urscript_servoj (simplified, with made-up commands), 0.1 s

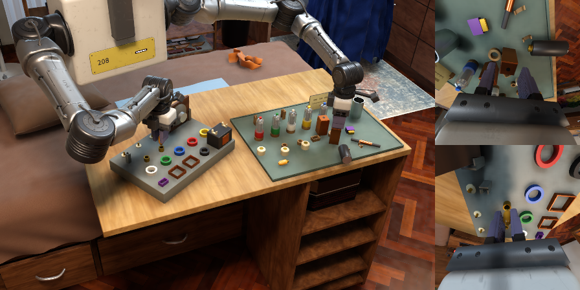R joints 77 4 -109 129 67 -84 6, 225 38 884, 0 0 -100, 84 54 0, 14. L joints 48 76 -62 84 81 -76 50, 454 584 879, 1 0 -100, 68 -73 0, 44. Torso joints 346. Base. Camera 1344 -492 1829, -65 43 -62, 54 84 1
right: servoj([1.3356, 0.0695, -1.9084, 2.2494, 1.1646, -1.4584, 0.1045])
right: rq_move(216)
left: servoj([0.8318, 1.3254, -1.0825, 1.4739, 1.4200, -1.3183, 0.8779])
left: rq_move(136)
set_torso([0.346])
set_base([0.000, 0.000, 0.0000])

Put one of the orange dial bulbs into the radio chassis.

right: servoj([1.3284, 0.0700, -1.9177, 2.2449, 1.1532, -1.4548, 0.1035])
right: rq_move(254)
left: servoj([0.8317, 1.3257, -1.0827, 1.4750, 1.4203, -1.3186, 0.8790])
